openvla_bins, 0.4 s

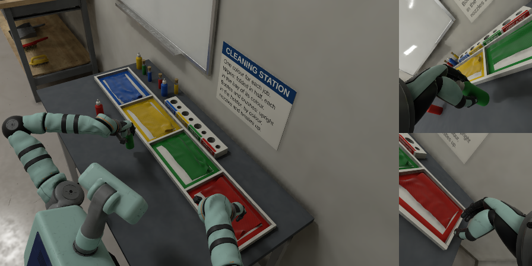R 104 284 1046, -5 69 72, 81 -39 43, 27, tips 13 19 104, 18 59 105, 3 59 105. L -298 17 1360, 0 62 79, -43 71 -55, 30, tips 13 -17 105, 18 -59 105, 3 -60 105. Base. Camera 1066, 7 -73 -68

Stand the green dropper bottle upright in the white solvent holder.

128 128 128 128 128 128 85 128 128 128 128 128 128 128 128 128 177 101 144 127 139 139 46 128 128 128 128 128 128 128 128 128 128 128 128
